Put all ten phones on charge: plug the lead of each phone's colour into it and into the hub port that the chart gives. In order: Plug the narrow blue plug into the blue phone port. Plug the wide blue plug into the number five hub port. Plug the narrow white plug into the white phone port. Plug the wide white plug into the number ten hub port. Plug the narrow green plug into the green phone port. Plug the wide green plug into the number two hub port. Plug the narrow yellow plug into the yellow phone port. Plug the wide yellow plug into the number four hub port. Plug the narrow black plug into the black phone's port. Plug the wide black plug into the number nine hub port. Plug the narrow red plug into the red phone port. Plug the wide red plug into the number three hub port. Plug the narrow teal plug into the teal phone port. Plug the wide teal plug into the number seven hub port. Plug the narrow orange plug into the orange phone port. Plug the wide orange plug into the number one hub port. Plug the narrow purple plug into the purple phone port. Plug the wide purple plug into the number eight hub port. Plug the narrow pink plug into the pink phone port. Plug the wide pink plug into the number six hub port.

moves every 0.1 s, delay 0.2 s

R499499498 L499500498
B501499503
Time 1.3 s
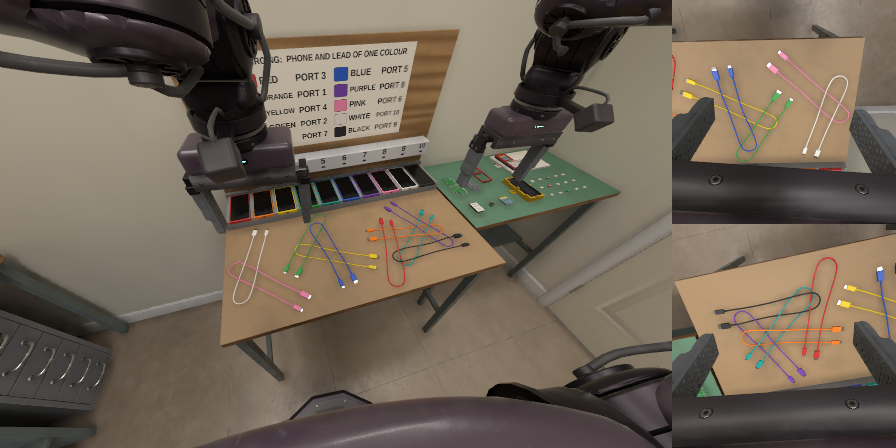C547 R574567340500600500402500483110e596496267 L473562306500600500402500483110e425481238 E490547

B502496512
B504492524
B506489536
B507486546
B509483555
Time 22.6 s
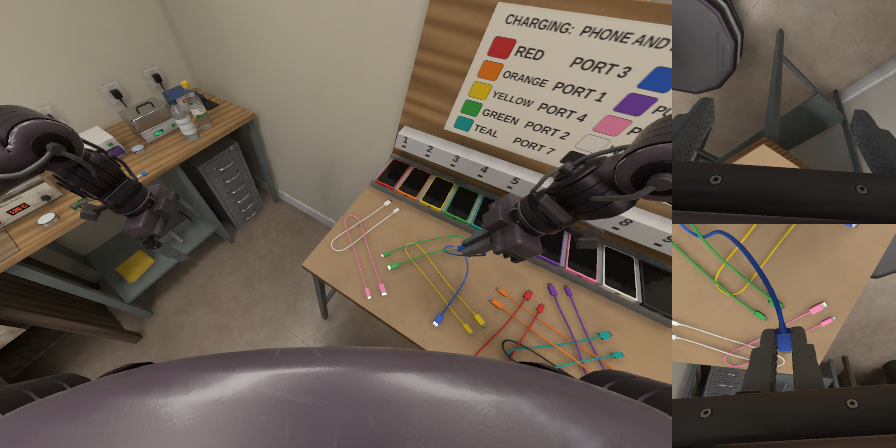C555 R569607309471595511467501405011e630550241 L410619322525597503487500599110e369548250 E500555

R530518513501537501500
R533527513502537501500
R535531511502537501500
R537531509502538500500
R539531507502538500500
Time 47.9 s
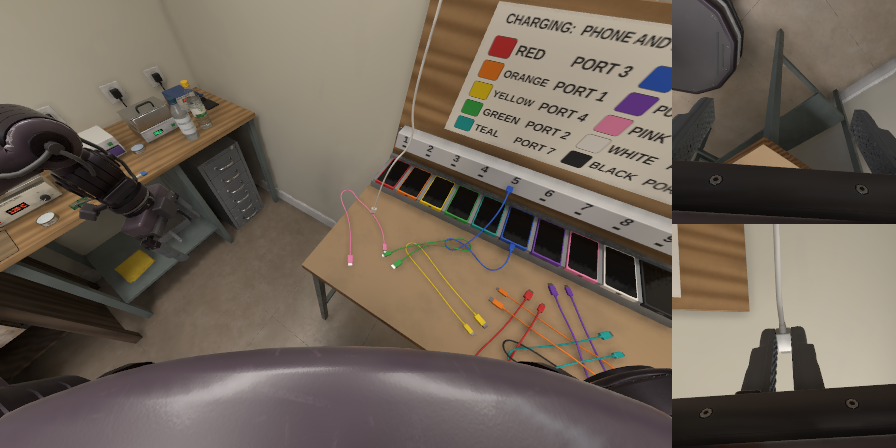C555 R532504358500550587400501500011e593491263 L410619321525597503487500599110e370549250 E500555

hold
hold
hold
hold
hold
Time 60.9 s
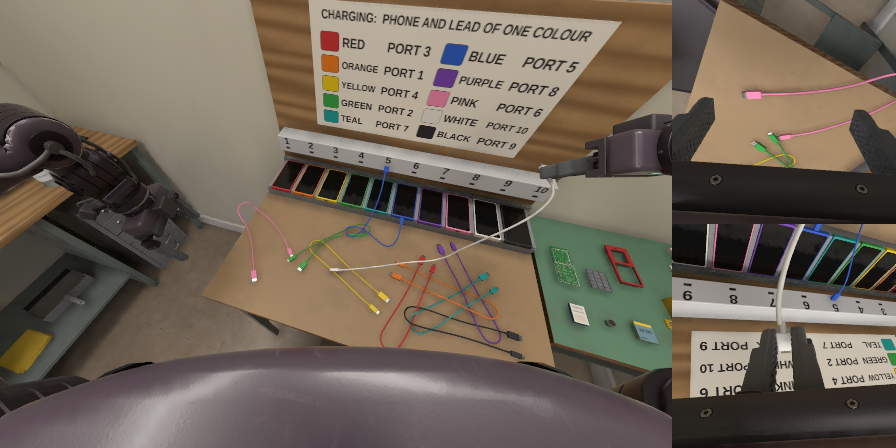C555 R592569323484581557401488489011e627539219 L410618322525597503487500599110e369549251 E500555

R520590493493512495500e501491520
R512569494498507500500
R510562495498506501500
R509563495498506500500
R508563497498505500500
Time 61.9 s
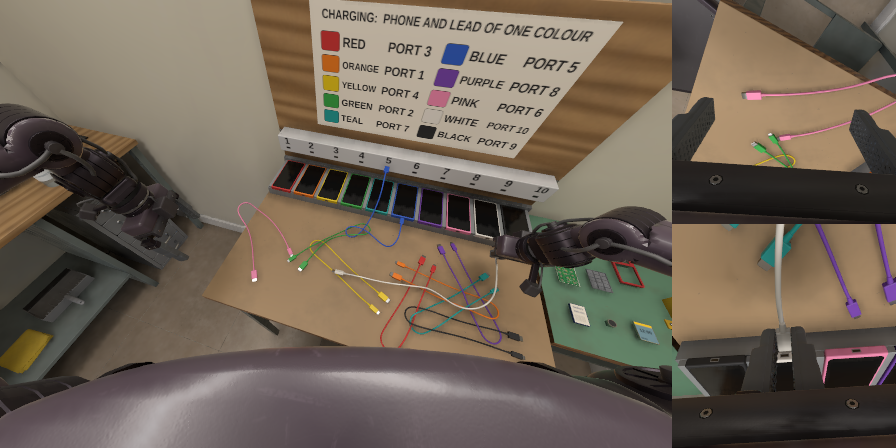C555 R610644323511592538404500528011e630542237 L410619322525597503487500599110e369549250 E500555

R504502516
R501499506
hold
hold
hold
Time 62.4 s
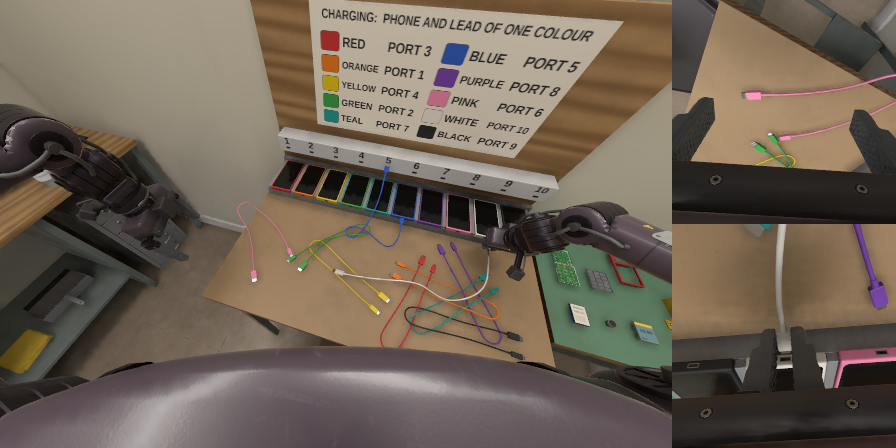C555 R614650333511592537404500529011e630556243 L410619321525597503487500599110e369549250 E500555

hold
hold
hold
hold
hold
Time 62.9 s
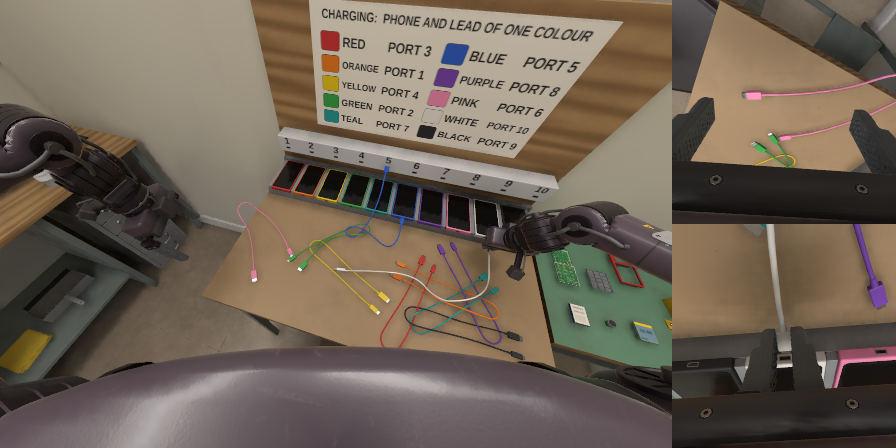C555 R614650333512592537404500529011e630556243 L410619322525597503487500599110e369549250 E500555

hold
hold
hold
hold
hold
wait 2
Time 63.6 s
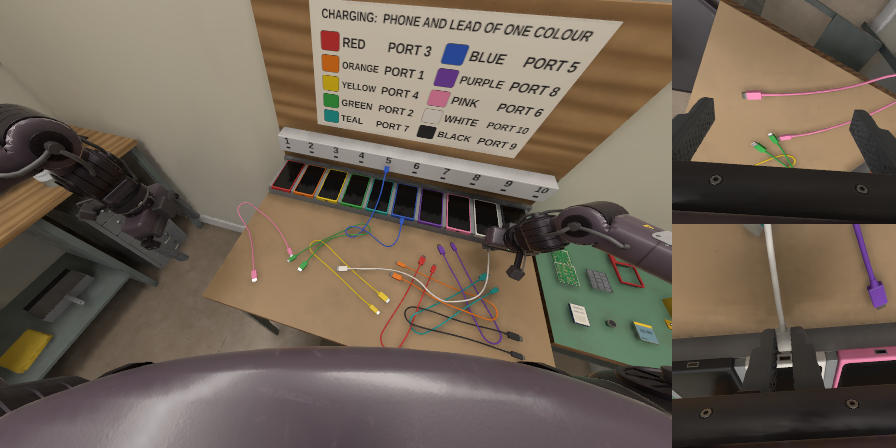C555 R614650333512592537404500529011e630556243 L410619322525597503487500599110e369549250 E500555

hold
R502500502
R503500504
R503500505
R502500504
R501499504
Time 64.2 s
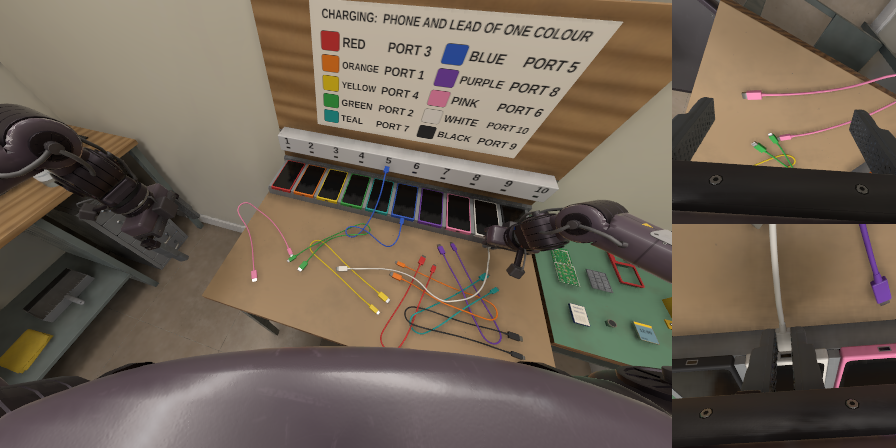C555 R615650335512592537404500529011e630557243 L410619322525597503487500599110e369549250 E500555

R501500505
R502499505
R502499506
R503500508
R503500509
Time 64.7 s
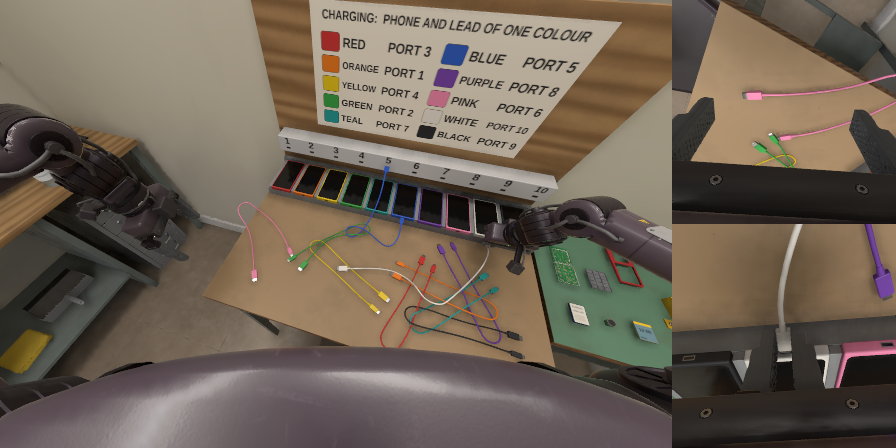C555 R615650337511593536404501528011e630559245 L410619322525597503487500599110e369549251 E500555

R503500508
hold
hold
hold
R501500503502500500500
R500500501502500500512
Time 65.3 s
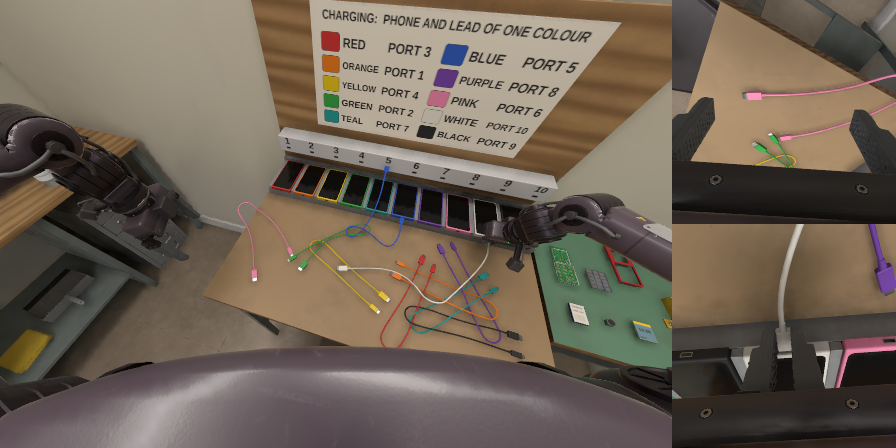C555 R616650338511593536404501529011e629561247 L410619322525597503487500599110e369549251 E500555

R500500500
hold
hold
R500497498
R499488495
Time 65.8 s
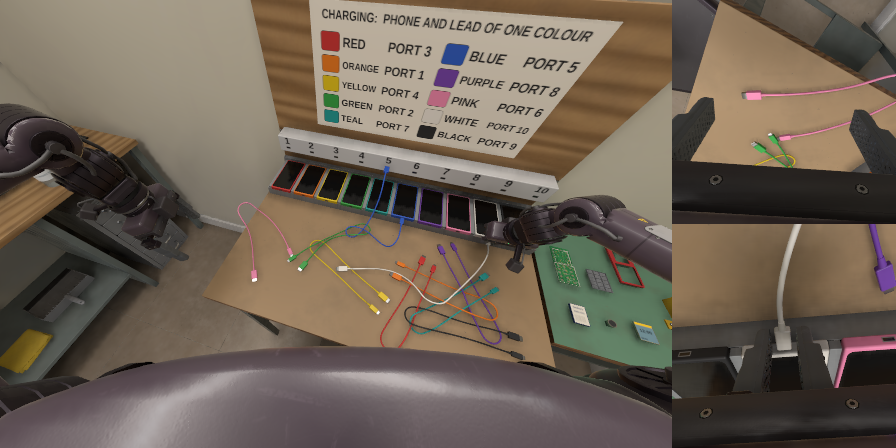C555 R615651338511592537404500529023e629560245 L410619322525597503487500599110e369549250 E500555

R498478491
R494469485
R487466481500497500500
R469474484500488500500
R451486491500480500500
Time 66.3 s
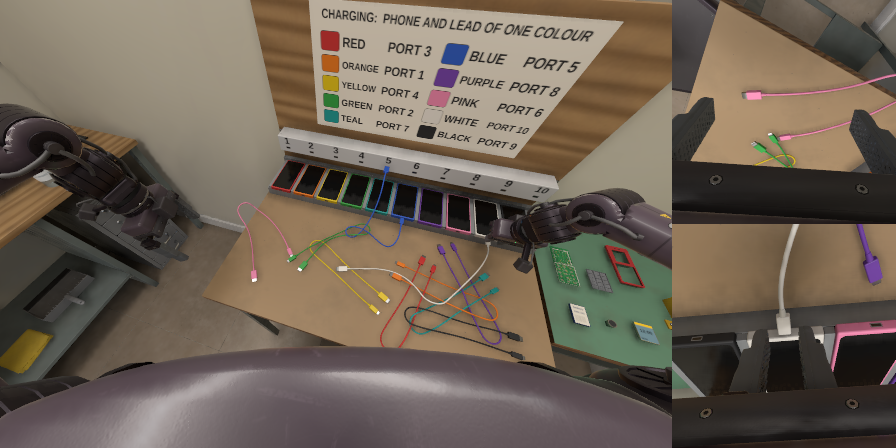C555 R614642334511592537404500529023e630553242 L410619321525597503487500599110e369549250 E500555

R442498497500475500500
R439505501500473501500
R439507501500473501500
R440507500500473500503
R440507498500472500500
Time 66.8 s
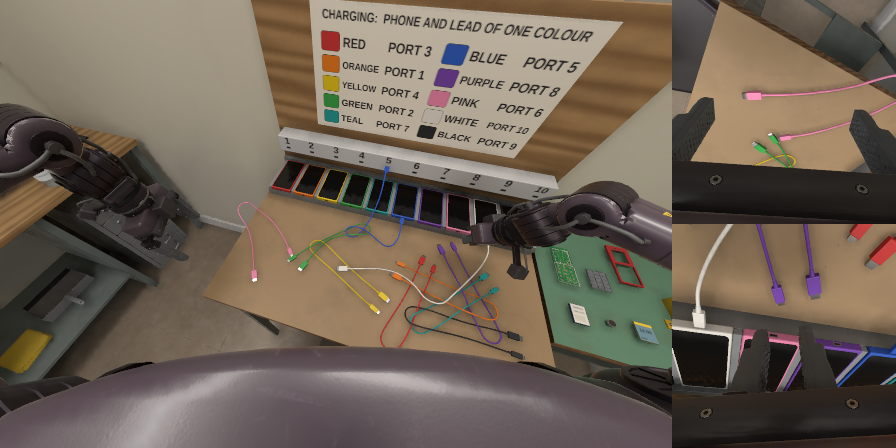C555 R588636330497592539400500491023e630553242 L410619322525597503487500599110e369549250 E500555

R440508496500472500500
R440508494500472500500e483534530
R440508492500472500500
R441508491500471500500
R442509490500471500500
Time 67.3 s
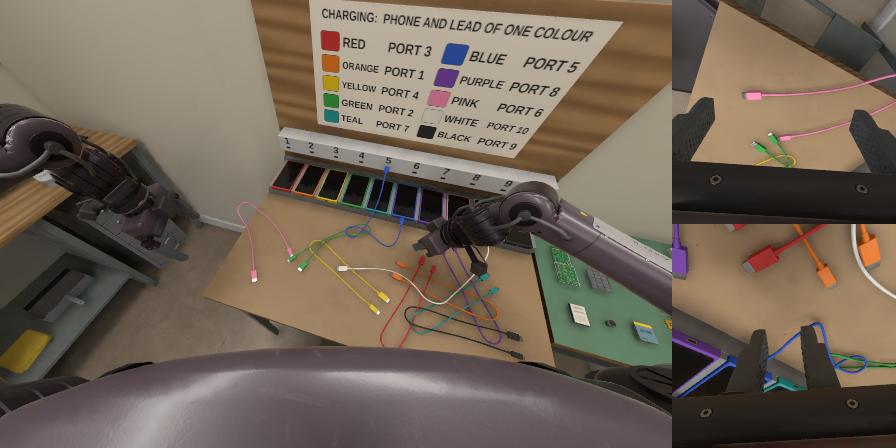C555 R554640329477592532419500441026e624574256 L410619322525597503487500599110e369549250 E500555

R442508488500470500500e471518537
R443508487500470500500e471506540
R448508487500472500500e472499539
R454507487500474501500e471500534
R465505489500479501500e476499526
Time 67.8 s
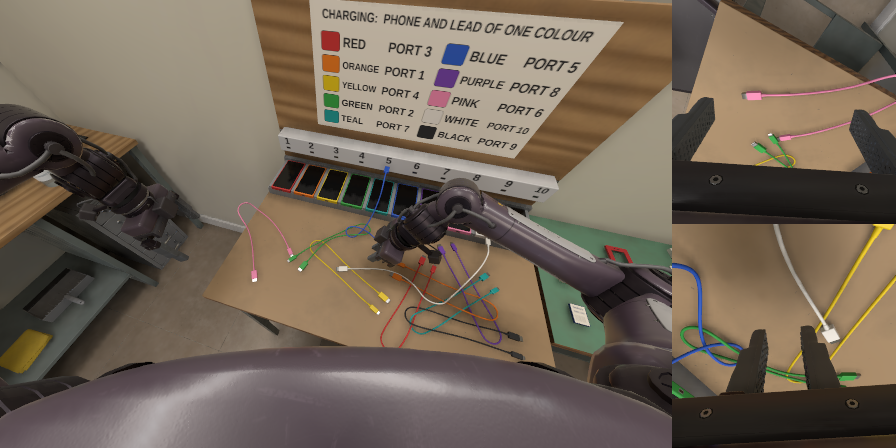C555 R522645323464592514465501406026e609585275 L410619321525597503487500599110e369549250 E500555

R477503492500486500500e482495520
R489501496500493500500e490496511
R498500498
hold
hold
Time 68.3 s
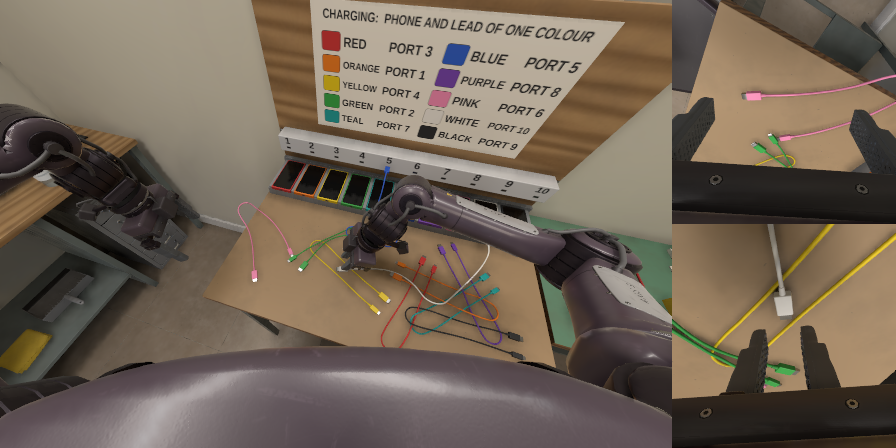C555 R504648319461592501498501400026e599584288 L410619321525597503487500599110e370549250 E500555

hold
hold
R502508498500499500500
R502517497500498500500
R499519498500498500500
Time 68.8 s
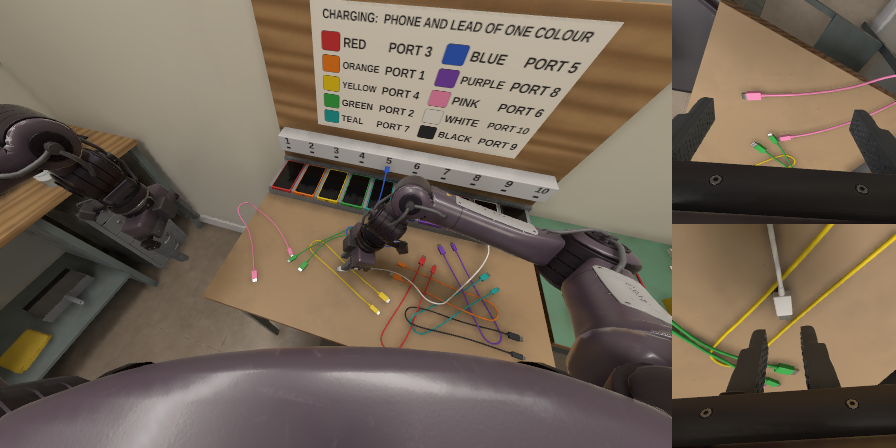C555 R504649319461592501498500400026e599584288 L410619321525597503487500599110e370549250 E500555

R496516499
R493513499500499500500
R493510499
R502505499
R511501499
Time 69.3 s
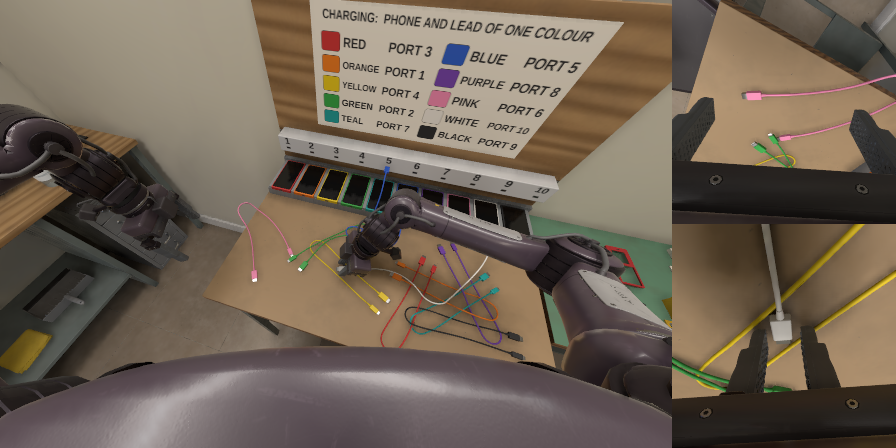C555 R502658318461592499501500400026e596588287 L410619321525597503487500599110e369549250 E500555

R510500499
R504501499
R501501499
hold
R501501499500500500474
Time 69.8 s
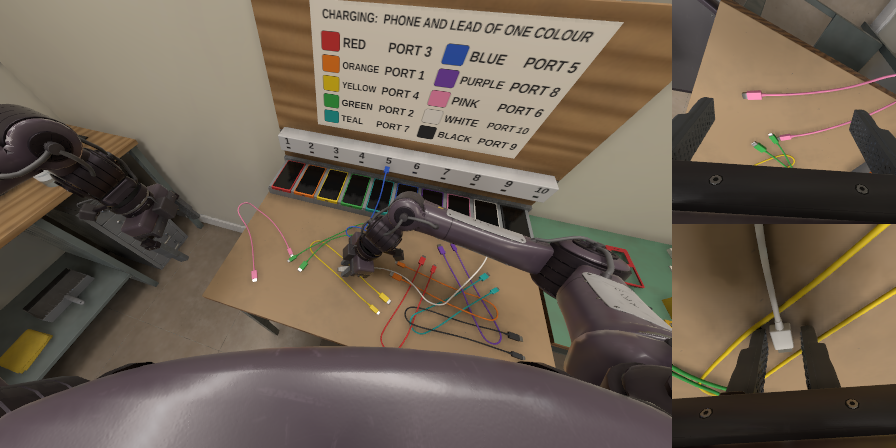C555 R505659318461592500501500400026e598588286 L410619321525597503487500599110e369549250 E500555

hold
hold
hold
hold
hold
hold
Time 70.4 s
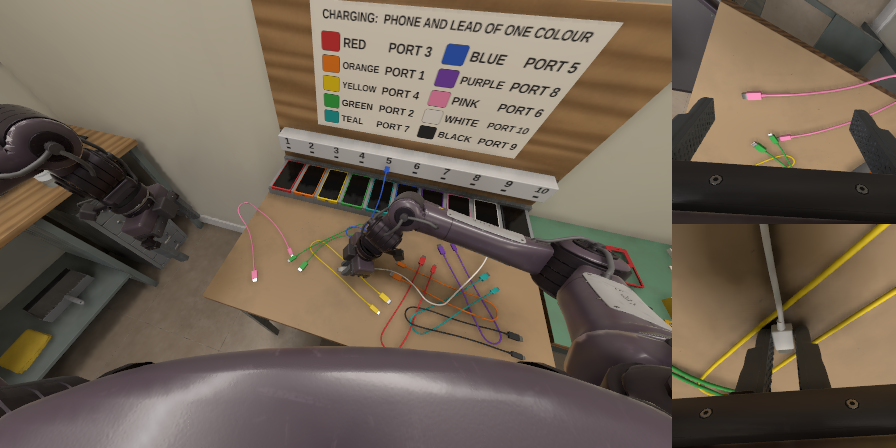C555 R505659318461592500501500400015e598588286 L410619321525597503487500599110e370549250 E500555

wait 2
R501489501500508500500
R503477502500516500500
R512473503500520500500
R524475505500521500500
R538480508500522500500
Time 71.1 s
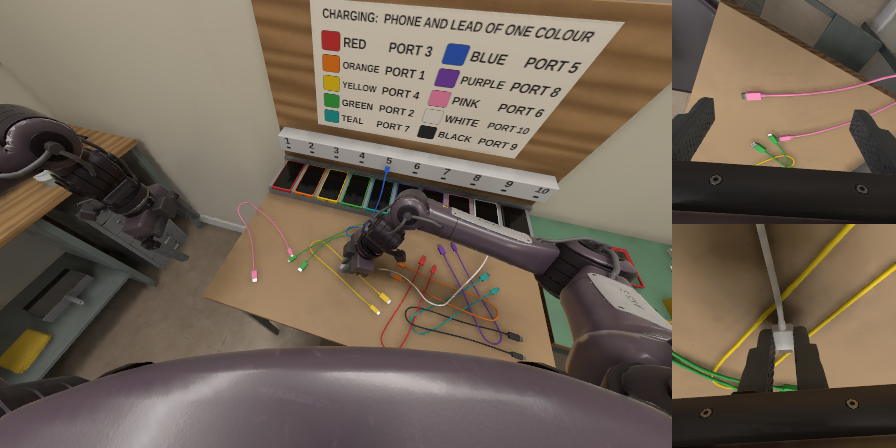C555 R505654319461592504489500401015e600587285 L410619321525597503487500599110e370549250 E500555

R549485510500522500500
R555487511500521500500
R558487511500521500500e530475470
R559488510500522500500
R559488510501522500500
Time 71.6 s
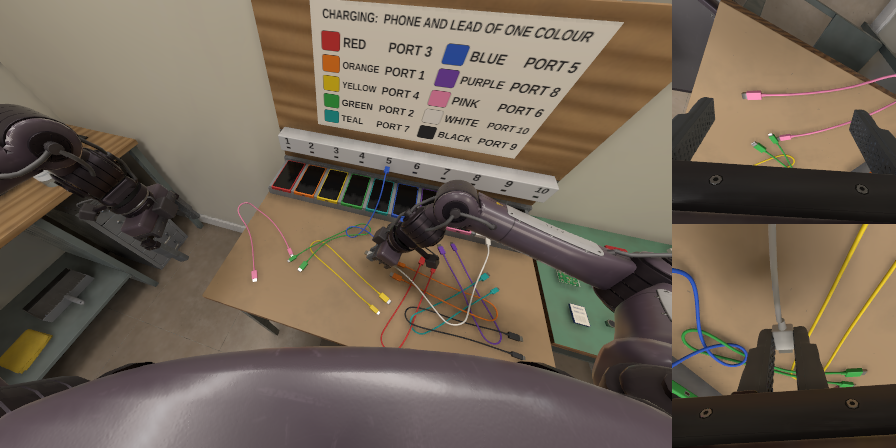C555 R527644324467592520449500414015e614579274 L410619321525597503487500599110e369549250 E500555

R560488508500521500500
R560488508500521500500
R560488507500521500500
R560488506500521500500
R561489505500520500500
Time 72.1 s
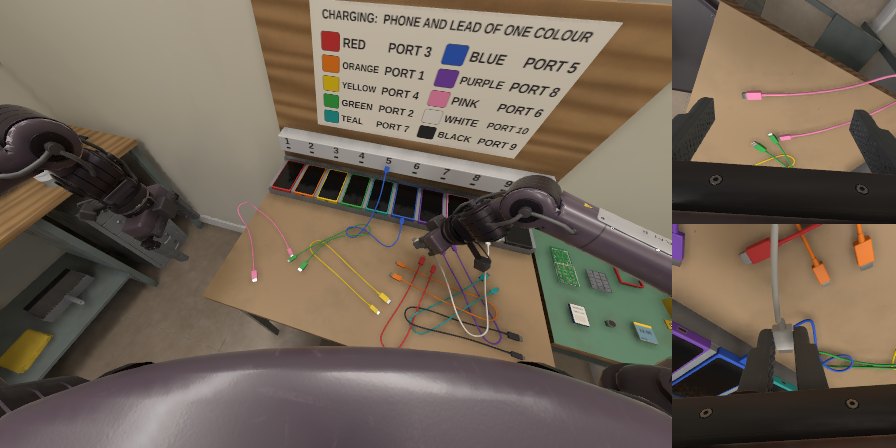C555 R560638330477592532419500442015e627564255 L410619321525597503487500599110e369549250 E500555

R561489504500520499500
R560488504501521499500
R560488502501521500500
R561488501500520500500
R561488500500520500500
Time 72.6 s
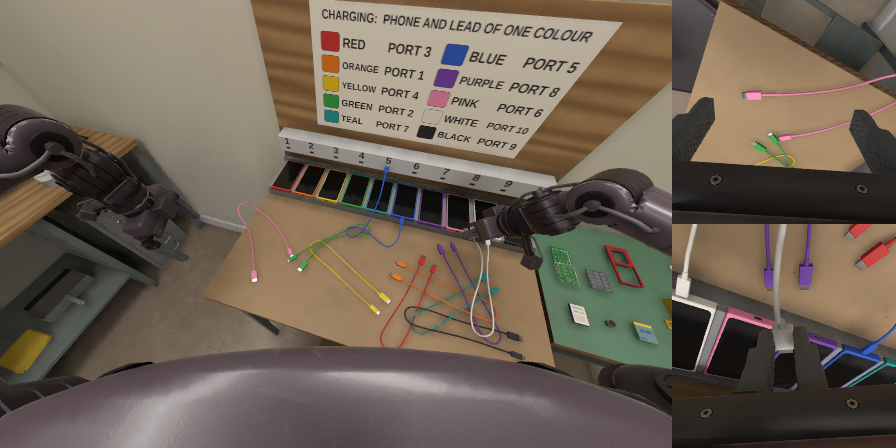C555 R594631333492592538402500479015e630551241 L410619322525597503487500599110e369549250 E500555

R560489501500520500500
R558490504500519499500
R552492512500517499500
R543496522500513499500
R529500532
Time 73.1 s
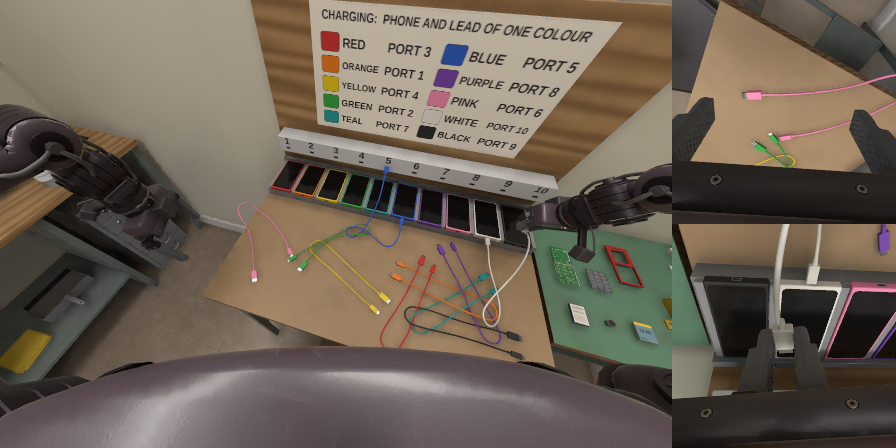C555 R627625335507592538401500517015e630546236 L410619322525597503487500599110e369549250 E500555

R517502536500502500500
R509502531e493521535
R505500523
R502498512
hold
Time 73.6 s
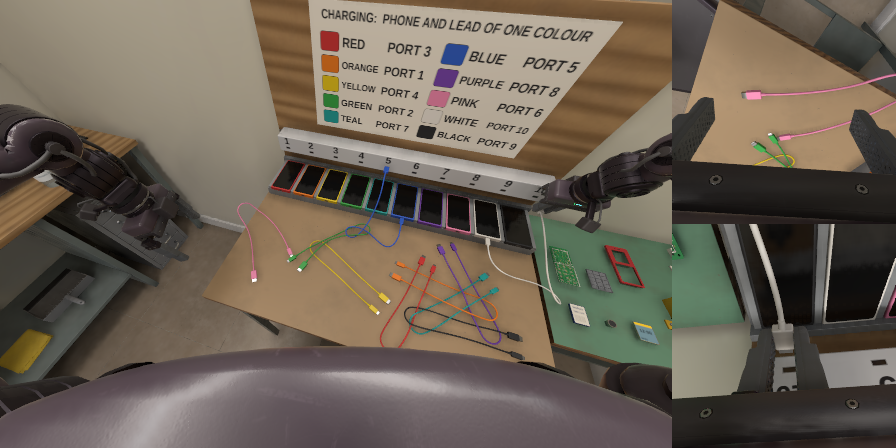C555 R642626351511592537404500529015e628558252 L410619321525597503487500599110e369549250 E500555

hold
hold
hold
hold
R498499499
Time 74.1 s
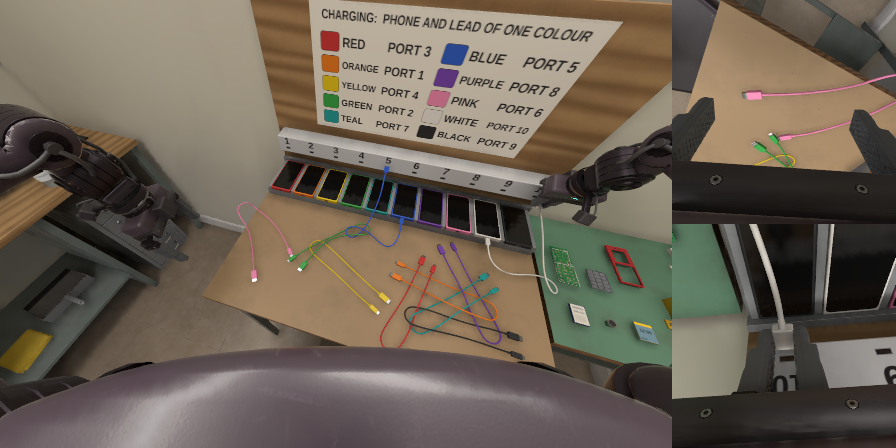C555 R643625354511592537404500529015e627559255 L410619321525597503487500599110e369549250 E500555

hold
hold
hold
R501499502
R502499504
